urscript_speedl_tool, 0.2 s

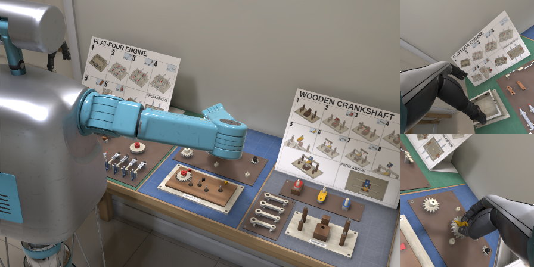R 73 994 1336, 2 100 1, 14 -2 99, 10, tips 15 33 125, 21 58 125, 4 59 125. L -468 751 1460, 0 100 0, -27 0 -96, 96, tips 15 12 123, 21 -106 124, 4 -106 125. Base. Camera 1067, 2 58 82, 100 -3 0

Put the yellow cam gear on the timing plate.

speedl(in_tool([-0.035, -0.104, -0.004, 0.01, -0.05, 1.28]), a=5) # right
rq_move(255) # right
set_thumb([0.000, 0.000, 0.000]) # right
set_index([0.000, 0.000, 0.000]) # right
set_middle([0.000, 0.000, 0.000]) # right
speedl(in_tool([0.000, 0.000, 0.000, 0.00, 0.00, 0.00]), a=5) # left
rq_move(0) # left
set_thumb([0.000, 0.000, 0.000]) # left
set_index([0.000, 0.000, 0.000]) # left
set_middle([0.000, 0.000, 0.000]) # left
set_base([0.000, 0.000, 0.00])
